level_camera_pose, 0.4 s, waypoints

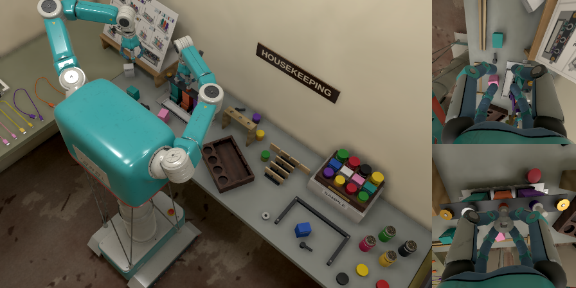R -73 1349 1261, 7 100 4, -2 4 -100, 26, tips 0 -20 123, 19 0 123, 0 19 123, -20 0 122. L -322 1275 1325, 0 100 -1, -21 1 98, 35, tips 0 24 123, 24 0 123, 0 -24 123, -24 0 123. Base. Camera 1545, 3 83 56, 100 -4 0
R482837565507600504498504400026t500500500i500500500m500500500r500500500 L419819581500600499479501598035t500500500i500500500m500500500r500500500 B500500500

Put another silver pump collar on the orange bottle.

R482838565507600504498504400011t500513494i482498491m500481491r518499491
